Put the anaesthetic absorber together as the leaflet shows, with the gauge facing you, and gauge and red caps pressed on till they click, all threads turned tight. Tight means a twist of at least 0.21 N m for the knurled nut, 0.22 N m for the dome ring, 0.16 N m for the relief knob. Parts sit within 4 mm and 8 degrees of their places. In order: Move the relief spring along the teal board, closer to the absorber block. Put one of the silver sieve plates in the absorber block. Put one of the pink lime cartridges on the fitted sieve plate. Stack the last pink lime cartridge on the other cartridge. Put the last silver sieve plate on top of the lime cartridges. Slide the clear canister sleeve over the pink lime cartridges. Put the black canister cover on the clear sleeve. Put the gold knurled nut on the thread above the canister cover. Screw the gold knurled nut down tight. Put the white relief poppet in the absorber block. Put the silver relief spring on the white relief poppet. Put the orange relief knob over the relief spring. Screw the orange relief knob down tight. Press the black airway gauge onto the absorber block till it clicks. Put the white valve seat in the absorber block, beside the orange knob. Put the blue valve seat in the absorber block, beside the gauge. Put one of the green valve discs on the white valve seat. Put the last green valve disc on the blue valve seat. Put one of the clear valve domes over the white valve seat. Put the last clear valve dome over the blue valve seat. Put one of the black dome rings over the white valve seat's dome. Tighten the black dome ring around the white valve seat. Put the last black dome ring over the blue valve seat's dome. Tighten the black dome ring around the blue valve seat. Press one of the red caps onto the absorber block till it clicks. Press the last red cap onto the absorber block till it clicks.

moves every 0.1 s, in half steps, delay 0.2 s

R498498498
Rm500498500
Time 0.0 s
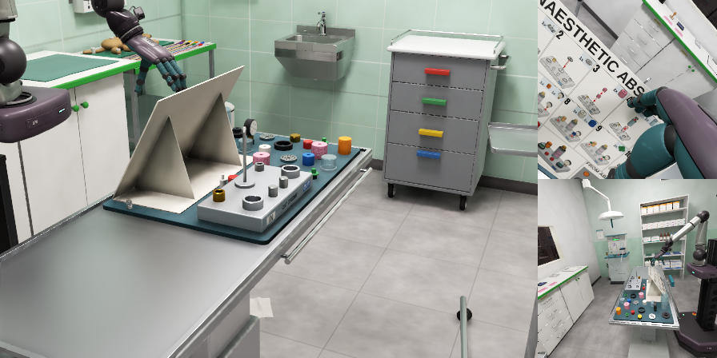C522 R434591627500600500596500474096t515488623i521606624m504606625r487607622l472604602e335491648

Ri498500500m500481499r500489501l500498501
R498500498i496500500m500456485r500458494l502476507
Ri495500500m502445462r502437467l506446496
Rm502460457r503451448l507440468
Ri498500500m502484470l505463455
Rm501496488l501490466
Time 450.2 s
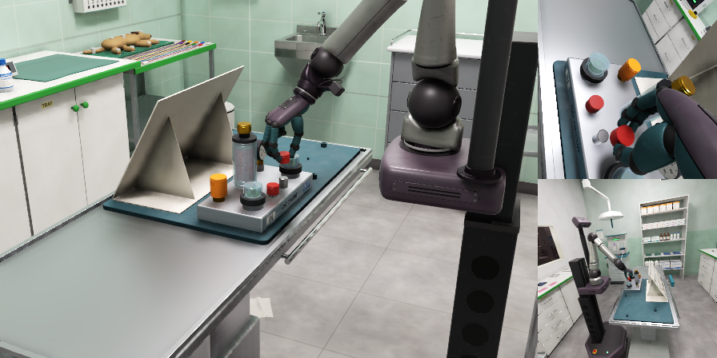C522 R510626599500600500407500463020t515530624i524565625m506565625r490543556l478542551e580507580

hold
hold
Ri497486495
hold
R501500502
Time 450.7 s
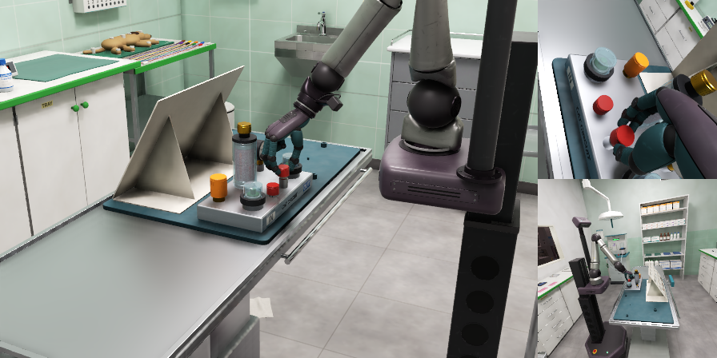C522 R510630598500600500406500465020t515529624i524565625m506565625r490543556l478542551e575509576

R502506503
R502512503
R504516502
R503518501
R504522502
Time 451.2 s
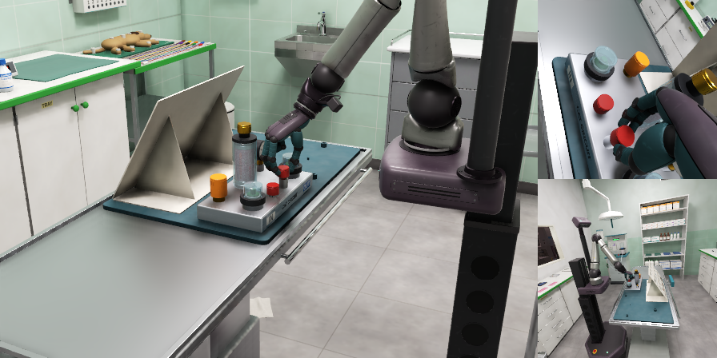C522 R510631598500600500406500465021t515529624i524565625m506565625r490543556l478542551e573510574

R502524503
hold
hold
R501502502
hold
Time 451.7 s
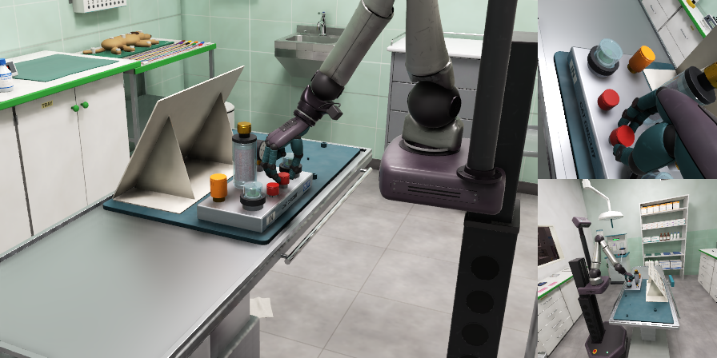C522 R510636598500600500406500465021t516529624i524565625m506565625r490543556l478542551e567513571

hold
hold
R501506502
R501512502
R501518502
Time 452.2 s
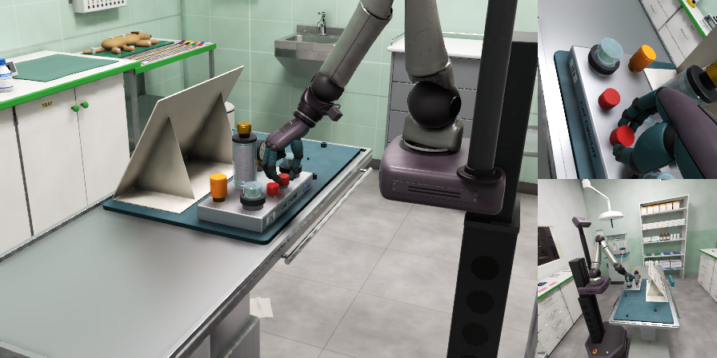C522 R510636598500600500406500465020t516529624i524564625m506564625r490543556l478542551e567513571

R502520503
R502522503
R502522503i499489497
hold
R504518502
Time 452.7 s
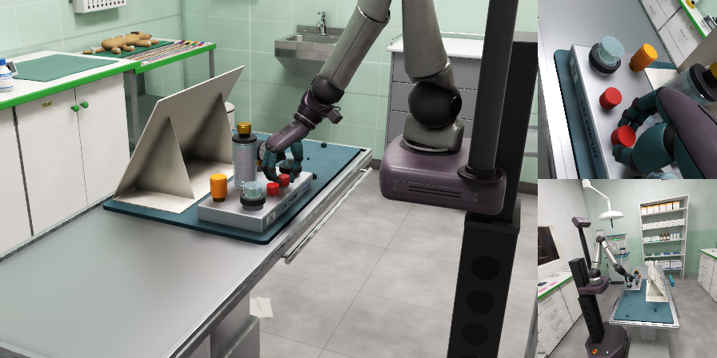C522 R510638598499600500406499466020t516528624i524563624m506563624r490543556l478542551e564515570

hold
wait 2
R503506501
R503500501
R503496501499500498500
R503492501
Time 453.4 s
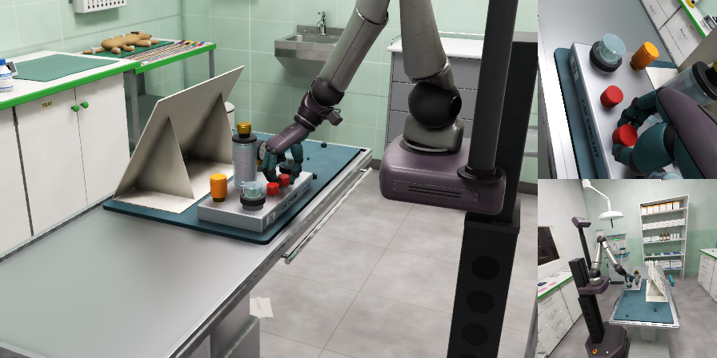C522 R510638598500600500406500466020t517529624i524564625m506563624r490543556l478542551e564515570

hold
hold
hold
hold
R503498501t500513496i499494498m500494497
Rt500501500i500500501m500499500
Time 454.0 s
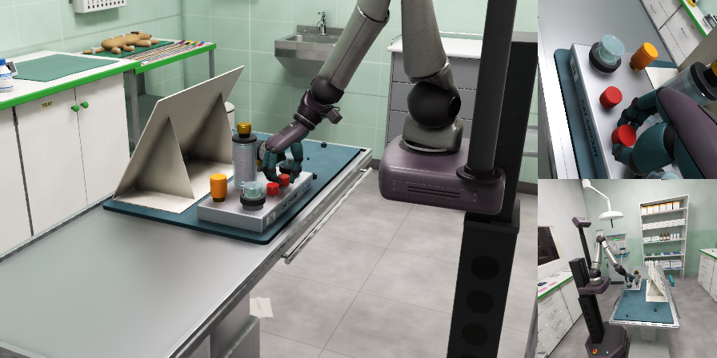C522 R510637598500600500406500466022t517528624i525565625m506564624r490543556l478542551e565514571

R503500501t500498500i500502500m500502500
Rt500496500i500504500m500504500
Rt500493499i500508499m500509500r500499502l500499501
Rt499493500i499507500m500509501r500497503l501498505
Rt499496500m500505500r500498506l500499504
Rm500501500r500499504l501498504
R502492503l500499504
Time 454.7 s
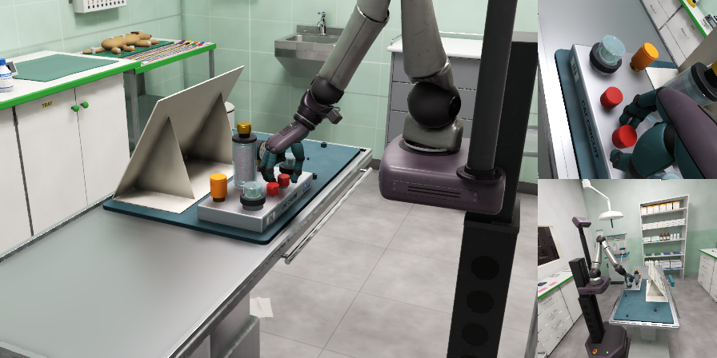C522 R510638598500600500406500466039t516520624i524573625m506574625r490540560l478540554e564514570

R502480503t499501500r500500502l501499504e527488508
R509466499500506500500r500500502e560472522
R522456490500514500500r500500502e601456548
R536458481500518500500r500500502e617450571
R539472476500516500500r500500502
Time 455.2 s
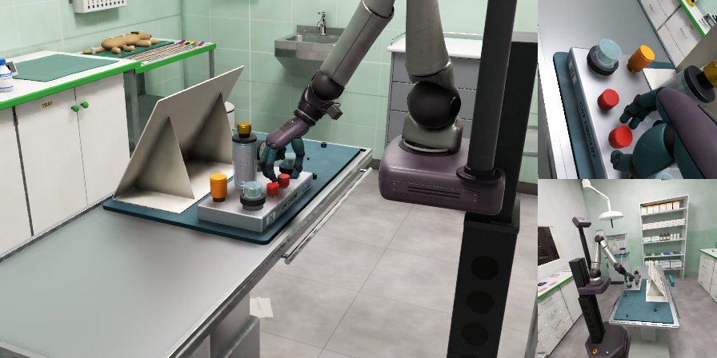C522 R512632597500600500405500470038t515520624i524573625m506573625r490540564l479539559e573510574

R538486475500514500500r500500502
R536494474500510500500
R533496473501510502500
R534496475500510500500
R529498476
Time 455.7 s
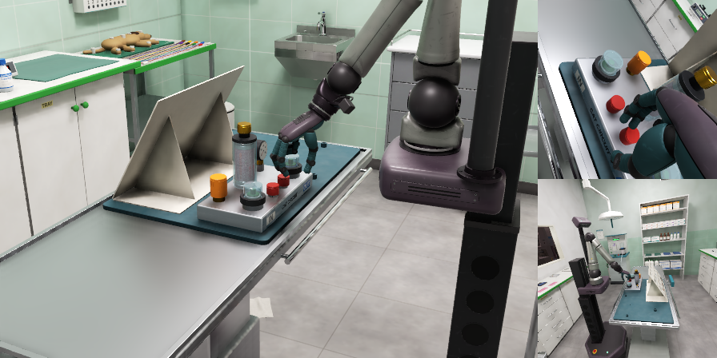C522 R519629591499600500402499479038t515520624i524573625m506573625r490540566l479539559e591504590

R526496478
R519494478e525502548
R513490477e529504543
R512488478e538510547
R512480478e539504527
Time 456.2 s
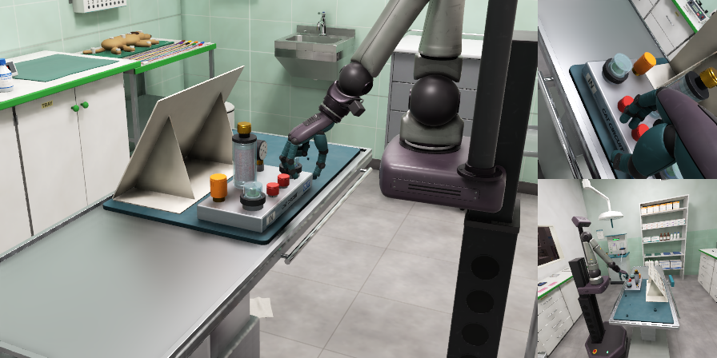C522 R523629587500600500402500482038t515520624i524573625m506573625r490540566l479539559e595503600

R512482475e533502502
R512486475e528502491
R511488476500498500500e524502486
R512490478e525502483
R501468473499494498500e541504492
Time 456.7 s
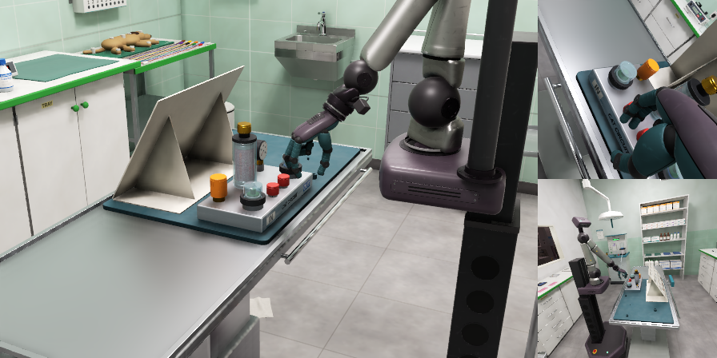C522 R525626582500600500402500481038t515520624i524573625m506573625r490540566l479539559e602503602

R486434464499486498500e559508506
R472402468500482500500e569512521
R463386481500480500500e564512525
R460380500500482500500e552512521
R459382515500484500500
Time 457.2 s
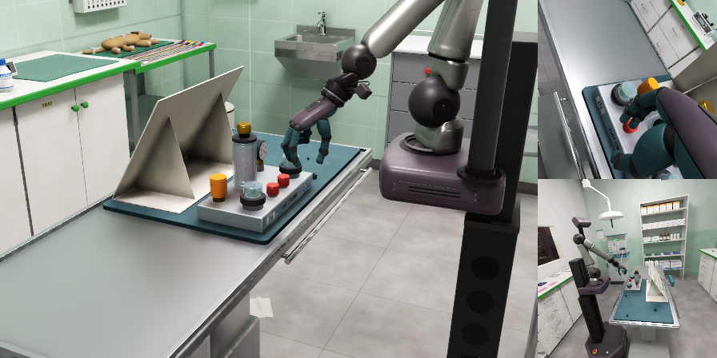C522 R521612577500600500404500472038t515521624i524573625m506573625r490540566l479539559e613505603

R467394522
R474408527
R486438522
R493464514
hold
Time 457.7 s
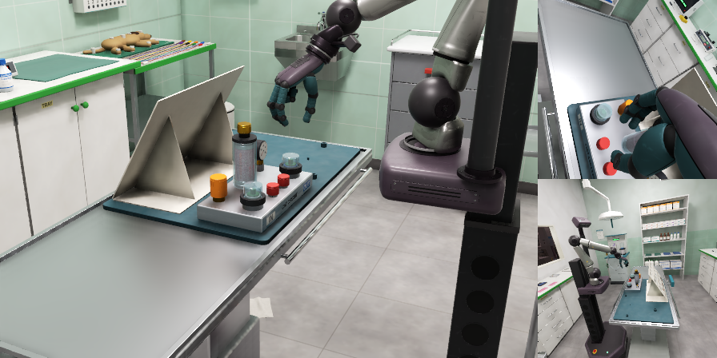C522 R514591580500600500406500466038t515521624i524573625m506573625r490540566l479539559e620507605

hold
hold
hold
hold
hold
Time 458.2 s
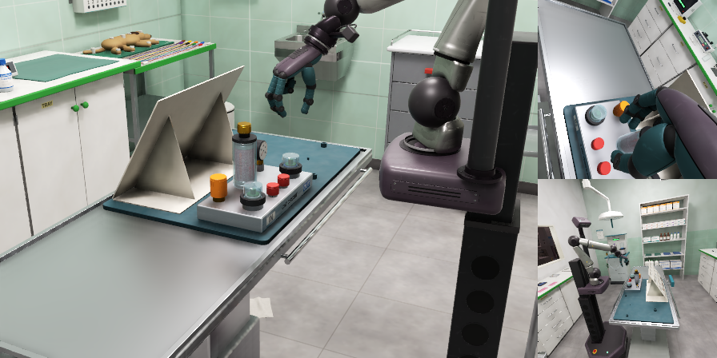C522 R514590581500600500406500466038t515521624i524573625m506573625r490540566l479539559e620507605

hold
hold
R501500502
hold
hold
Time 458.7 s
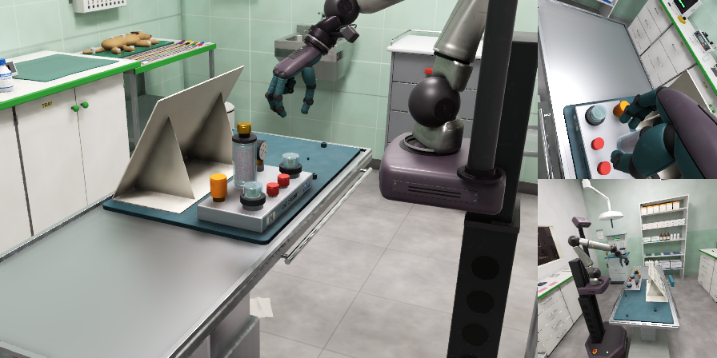C522 R514590581500600500406500466038t515521624i524573625m506573625r490540566l479539559e620507606

done
